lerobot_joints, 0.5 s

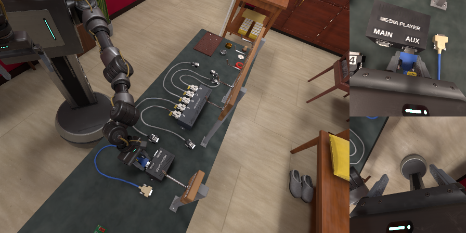R joints 156 -9 -135 91 -24 63 -157, 457 16 311, 0 0 -100, 0 -100 0, 110. L joints 75 9 -46 33 -51 -67 106, 811 282 24, 47 35 -81, 59 -81 -1, 39. Torso joints 630. Camera 1010 230 742, -43 33 -84, 42 90 13
{"right_j1.pos": 155.5, "right_j2.pos": -9.4, "right_j3.pos": -135.0, "right_j4.pos": 91.0, "right_j5.pos": -24.5, "right_j6.pos": 63.0, "right_j7.pos": -157.4, "right_grip.pos": 100, "left_j1.pos": 75.0, "left_j2.pos": 9.3, "left_j3.pos": -45.9, "left_j4.pos": 33.1, "left_j5.pos": -50.6, "left_j6.pos": -66.6, "left_j7.pos": 105.6, "left_grip.pos": 35, "t1.pos": 629.7}

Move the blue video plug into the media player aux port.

{"right_j1.pos": 155.3, "right_j2.pos": -9.6, "right_j3.pos": -135.2, "right_j4.pos": 90.6, "right_j5.pos": -24.4, "right_j6.pos": 63.2, "right_j7.pos": -157.5, "right_grip.pos": 100, "left_j1.pos": 75.8, "left_j2.pos": 8.7, "left_j3.pos": -46.6, "left_j4.pos": 30.1, "left_j5.pos": -47.9, "left_j6.pos": -64.7, "left_j7.pos": 102.9, "left_grip.pos": 0, "t1.pos": 629.6}
